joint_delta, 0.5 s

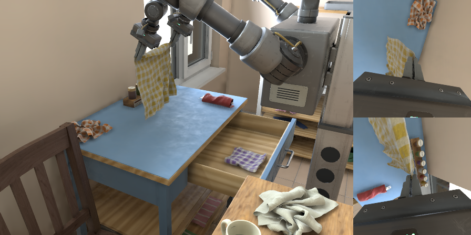R joints 127 6 -114 86 -68 11 80, 634 -70 1083, 46 1 -89, 89 1 46, 3. L joints 128 24 -116 96 -68 8 71, 633 200 1081, 46 0 -89, 89 0 46, 2. Torso joints 655. Base. Camera -115 1179 1385, 46 -78 -43, -87 -50 -1

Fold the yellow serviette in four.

R509488487431505512448503 L506479496428503510454498 T501 B500500500
